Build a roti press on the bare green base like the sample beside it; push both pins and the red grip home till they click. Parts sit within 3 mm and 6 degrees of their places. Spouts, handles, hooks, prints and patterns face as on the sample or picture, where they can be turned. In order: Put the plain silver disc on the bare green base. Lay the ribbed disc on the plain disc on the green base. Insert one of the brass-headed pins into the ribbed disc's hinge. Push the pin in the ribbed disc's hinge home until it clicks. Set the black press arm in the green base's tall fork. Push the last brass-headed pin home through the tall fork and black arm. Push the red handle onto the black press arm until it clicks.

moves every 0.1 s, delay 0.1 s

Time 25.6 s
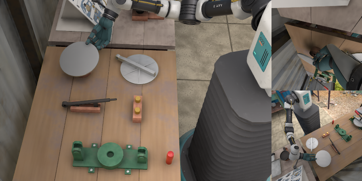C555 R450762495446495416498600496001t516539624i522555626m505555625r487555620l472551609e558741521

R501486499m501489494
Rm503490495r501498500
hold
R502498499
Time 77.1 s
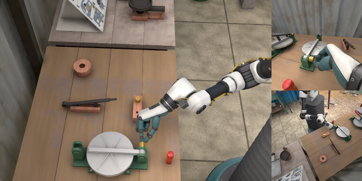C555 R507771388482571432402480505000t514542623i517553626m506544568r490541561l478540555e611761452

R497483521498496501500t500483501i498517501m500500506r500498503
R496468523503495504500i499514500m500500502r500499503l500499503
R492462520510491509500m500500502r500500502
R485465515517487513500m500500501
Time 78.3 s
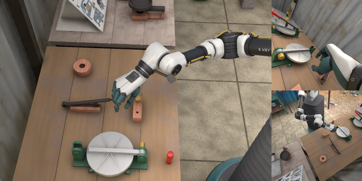C555 R486753410469590468431456442017t515525624i515570626m506544574r490541566l479539560e590736470

R471498519523483518500
R472499518523484518500
R472499519523484518500
R473501519522483518500
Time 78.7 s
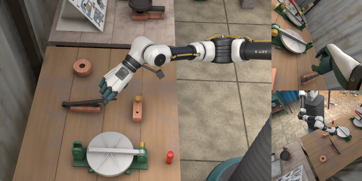C555 R475753417456588484453462420017t515525624i515570626m506544574r490541566l479539560e582736462

R473504519522483518500
R474509518523483518500
R475515517522484518500
R477521515520486516500
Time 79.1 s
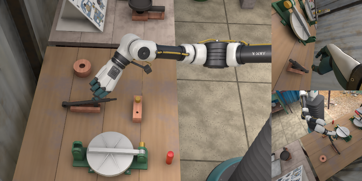C555 R462755426436577498483483403017t515525624i515570626m506544574r490541566l479539560e574733454

R482526511515490512500
R487526506509494507500
R494520502504497503500
R498512500
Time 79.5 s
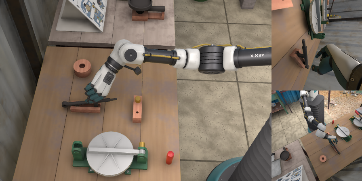C555 R454765430426568501496498400017t515525624i515570626m506544574r490541566l479539560e569731446

hold
R502500500
hold
hold
hold
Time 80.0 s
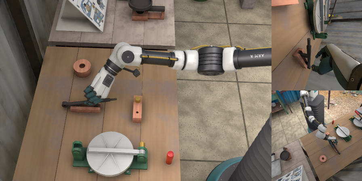C555 R454768430426568501497499400017t515525624i515570626m506544574r490541566l479539560e567730444

hold
hold
R503496499
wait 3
R501502499
R501506498501500501500
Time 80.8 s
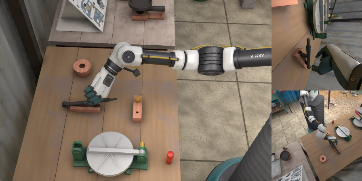C555 R454767430426568502497499400017t515525624i515570626m506544574r490541566l479539560e568730444

R500511498
R500513499t500504500i500494500
R499512499
R499509499t500504500i500494500
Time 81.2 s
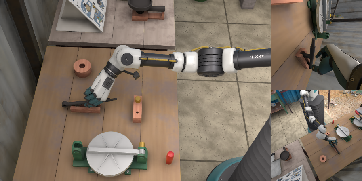C555 R453772430426567502497500400015t515526624i515569626m506544574r490541566l479539560e567730443

R500504499t500503500i501494500
Rt500503500i501494500
Rt500503500i501494500
Rt500503500i501494500
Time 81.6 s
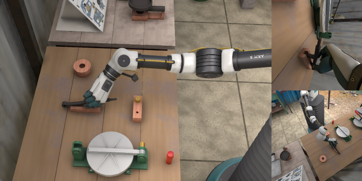C555 R453775429426567502497500400008t515530624i516562626m506544574r490541566l479539560e565728440

Rt500504500i501494499
Rt499500500i500497499
Rt500507498i501491497m500500499r500500499l500500499
Rt501514495i502484494m500500497r500500497l501500497
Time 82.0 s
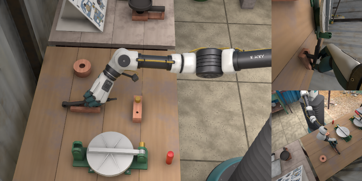C555 R453775429426567502497500400004t515532625i516557626m506544574r490541566l479539560e565729440

Rt502519494i503480492
Rt502518494m500500497r500500497l501501497
Ri504480492m500500497r500500497l501501497
R503494499t501510497i502488496m500500497
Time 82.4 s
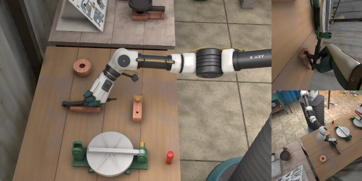C555 R453775429426567502497500400002t515533624i516556626m506544571r491540563l479539557e565728440

R503487499t501508498i501490497m500500497r499500497l500500498
R504478497m500500497l500500498
R505468495t501511497i502488496m500500497r500501497l500500498
R509465484t500509498i501490497m500500497l500501498
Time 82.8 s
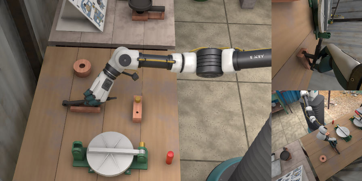C555 R453772429426567502497500400003t516532624i516556626m506544567r490540559l479540554e566730442

R513466470t500511497i502489496m500500497r500501498
R518472457t500514496i502487495r499501499l500501499
R520475449500501500500t501516495i503485494m500501498r499501499l500501499
R521476446t501518494i503484494
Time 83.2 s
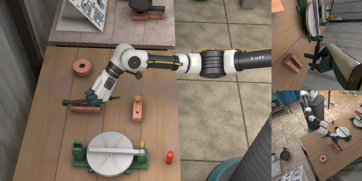C555 R457760420426567502497500400003t515532625i516555626m506544564r490541557l479541552e570735443

R521476445t501519493i503482493r500501499
R522476446t502520493i503481492
R521476446
R521476446
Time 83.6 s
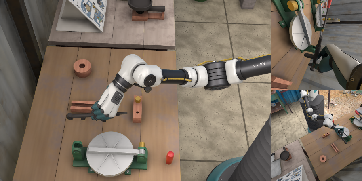C555 R464752399426567503496500400002t516533624i516556626m506545563r490542556l478542551e573742435

R521478447
R518487455
R513502469
R507512484
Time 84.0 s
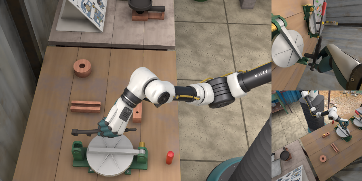C555 R471745380426567503496500400002t516533624i516556626m506545563r490543556l478542551e574746419

R504513494
R502507498
R502501500
hold
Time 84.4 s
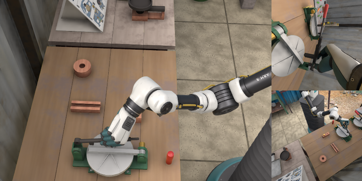C555 R473750376426567503496500400002t516533624i516555626m506545563r490543556l478542551e577748416

hold
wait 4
R501498499
Rt500519493
hold
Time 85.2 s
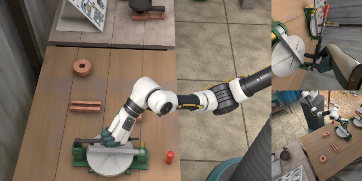C555 R473750376426567503496500400002t516533624i516555626m506545563r490543556l478542551e577748416

hold
R501498500499499501500
R501500500498498502500
R500501501498498503500
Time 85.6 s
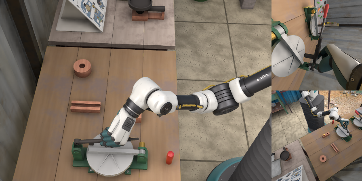C555 R473750375426567502496499400002t515533624i516556626m506545563r490543556l478542551e577748416

R501501500498498502500
R501500499498498502500
hold
hold
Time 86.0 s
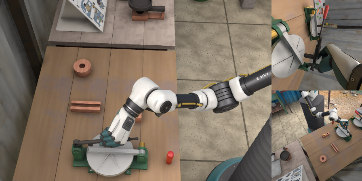C555 R472751376424565499499497400002t515533624i516556626m506545563r490543556l478542551e578749418

hold
R502496499501501499500
R502497499502502499500
R502500498502502499500
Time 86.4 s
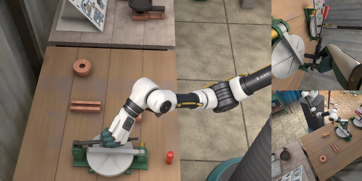C555 R472752376424565498499496400002t515533624i516556626m506545563r490543556l478542551e578749419

R502505499
R501506499t502518494
R501505500
hold
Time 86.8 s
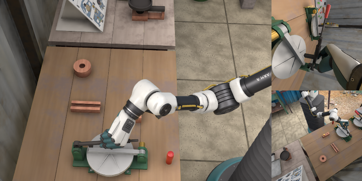C555 R472754375425566501497498400002t515533624i516556626m506545563r490543556l478542551e578750417

hold
hold
R502499500
R501502500
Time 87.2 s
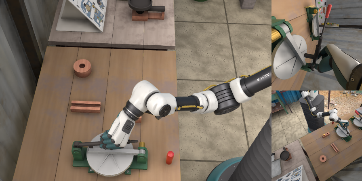C555 R472755375425566501497498400002t515533624i516555626m506545563r490543556l478542551e578750417

R501506500499499501500
R501508501498499501500
R502508501
R501505500499500500500t501514495i502486494
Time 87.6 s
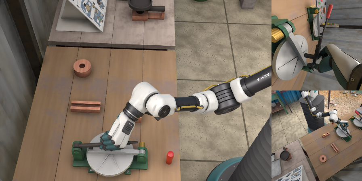C555 R472757375424565499498497400002t515533624i516555626m506545563r490543556l478542551e579751418

R501502499t501505499i501495499
R501500499t500499500i500501500
Rt500497500i500503500
Rt500495500i499504499
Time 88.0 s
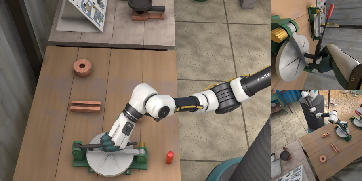C555 R472759376424565499498496400003t515532624i516557627m506545563r490543556l478542551e580751419

R502499500t500491500i499512499m500498503r500500503l500498504
Rt500495500i499510499m500498505r500499504l500499503
Rt500499500i500506500m500499508r500498507l501498506
Rt500502500r500499504l501499504
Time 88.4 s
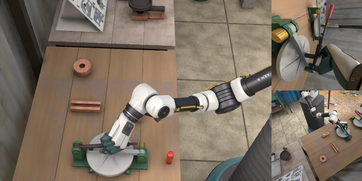C555 R472759376424565499498496400015t515525624i515567625m506543566r490542558l478540554e580751419

R502494500t500496500i500505500m500500504r500501504l500500503
R503487500i500504500m500500502r500500502l500500502
R505476502499501500500m500500502r500500502
R509466504499502499500m500500502
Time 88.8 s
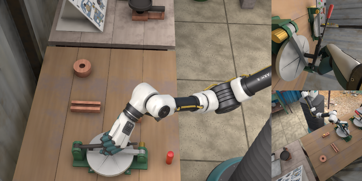C555 R472758376424565499498496400020t515523624i515572625m506543572r490542564l478540558e579751419

R515468515500507498500r500499501l501500501
R523482530502515495500m500501501r500499501
R529499543503522493500
R532506550503526493500
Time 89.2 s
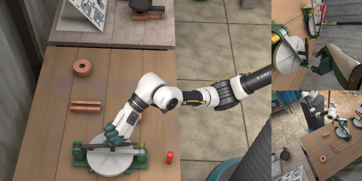C555 R477748381426567505489496401022t515521624i515572626m506543574r490540565l479539559e580751422

R533508553503527494500
R534509554503527496500
R534509554502525498500
R535509555501524500500
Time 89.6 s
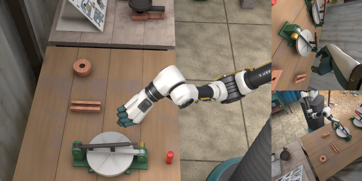C555 R490752402438572531457501410022t515521624i515572626m506544574r490540566l479539559e589757434

R532511552500522502500
R528514548500520503500
R520518537500515503500
R510521524500509502500
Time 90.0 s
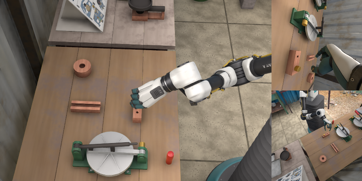C555 R502756423449572547432500426022t515521624i515572626m506544574r490540566l479539559e602756455

R503521513
R500516505
R499508501
R500502500
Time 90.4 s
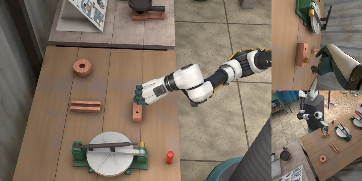C555 R504764430451571551427499432022t515521624i515572626m506544574r490540566l479539559e608754462

hold
hold
R501498499500501500500
hold
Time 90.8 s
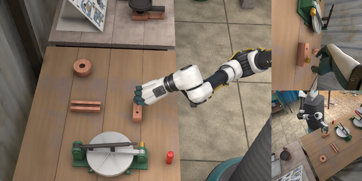C555 R504765431452571551427499432022t515521624i515572626m506544574r490540566l479539559e608754462

hold
R500499499
hold
R500501499
R499504499501500500500
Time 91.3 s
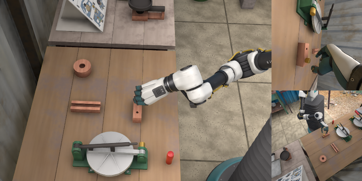C555 R504765430452571552426499433022t515521624i515572626m506544574r490540566l479539559e608755461

R498510500
R497514501
R498516502t500505500i499494500
R498514502
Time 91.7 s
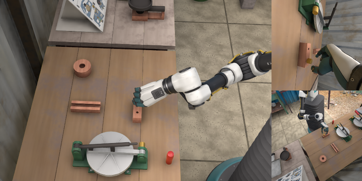C555 R503769431452571552426500433022t515521624i515572626m506544574r490540566l479539559e609756459

R499509502t500505500i500494500
Rt500504500i501493500
Rt500504500i501494500
Rt500504500i501493500
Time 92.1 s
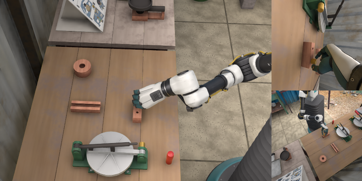C555 R503773432452571552426500433014t515526624i515566626m507544574r490540566l479539559e610757459

Rt500501500i500498499
Rt501506498i501492497
Rt501513496i502486495m500500497r500500497l500500498
Rt502519494i503481493
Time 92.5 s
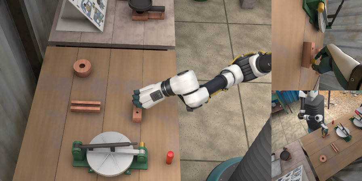C555 R503773432452571552426500433010t515528624i516561625m506544574r490540566l479539559e610757459

Ri503482494m500500497r500500497l501500497
Rm500500497r500500497
Rm500500497l501501498
Rm500500497r500500497l500500498
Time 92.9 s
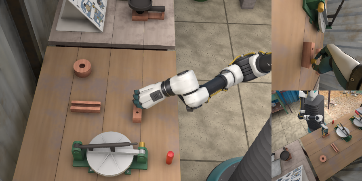C555 R503773432452571552426500433008t515529624i516560625m507544571r490540563l479539557e610757459

hold
R501494499m500500497r500501497l500500498
R501487499
R501477499m500500497r500501498l500501498
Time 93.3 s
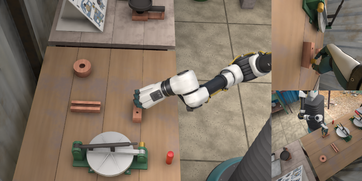C555 R503773432452571552426500433008t516529624i516560626m507544567r490540559l479539554e610757459

R501468499500500499500
R496466497496501499500m500501497r499501498l500501498
R488472493489502498500
R479482490482504497500
